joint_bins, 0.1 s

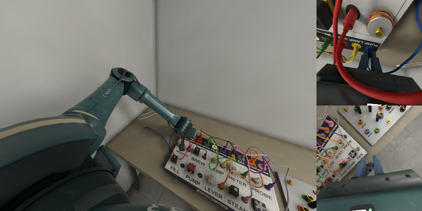R joints 115 61 -112 139 -98 83 -79, 349 -229 186, 24 -10 -97, -40 -92 -1, 22. L joints 97 40 -126 111 -139 60 -77, 519 200 62, 58 10 -80, -17 99 0, 11. Torso joints 444. Base. Head 40 34. Camera 96 57 540, 63 53 -56, 64 -76 0

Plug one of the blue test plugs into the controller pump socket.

128 128 128 128 128 128 128 50 128 128 128 128 128 128 128 60 128 128 128 128 128 128
